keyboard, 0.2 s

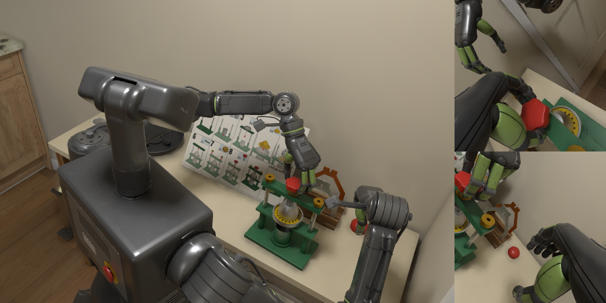R 377 702 652, 12 98 18, 21 -20 96, 62, tips 15 8 124, 21 85 125, 4 85 125, -13 86 122, -28 88 109. L 237 718 786, 1 100 0, -53 1 85, 46, tips 16 -17 124, 24 -77 126, 6 -77 125, -10 -42 56, -22 -42 51. Base. Camera 977, 4 62 78, 100 -7 0

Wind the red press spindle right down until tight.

L> x14 thumb 0 16 3 index 1 -8 1 middle 0 -8 2
